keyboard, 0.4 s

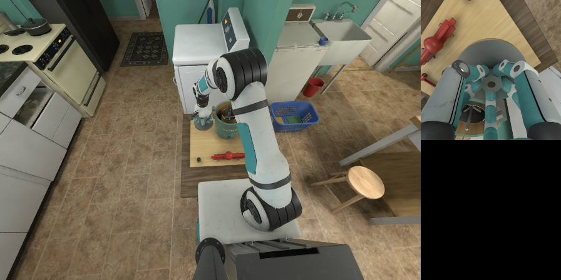R -42 764 588, 0 100 1, 5 -1 100, 25, tips 0 -19 146, 19 -7 146, 12 17 146, -13 17 146, -19 -6 146. Base. Camera 1039, 0 86 51, 100 0 0

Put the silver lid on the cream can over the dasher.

> d63 r39 w39 x15 little 1 -1 0
